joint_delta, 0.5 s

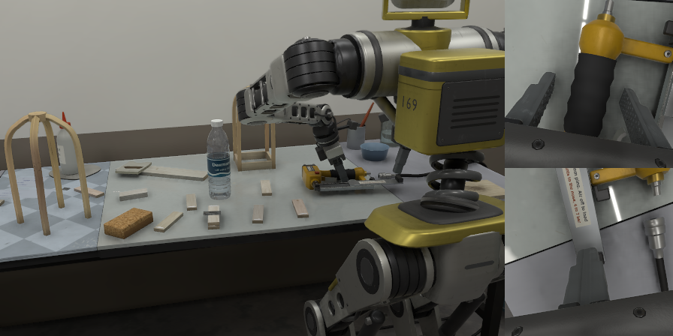R joints 73 60 -100 119 74 -58 -17, 360 -183 64, 6 25 -97, 98 -21 0, 0. L joints 66 9 -92 67 -98 56 133, 476 -68 20, 2 -39 -92, -97 21 -11, 70. Torso joints 306. Base. Camera -802 590 539, 91 -27 -33, -29 -96 -2

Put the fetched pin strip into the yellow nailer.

R501566504514525504438500 L551603508656503554560500
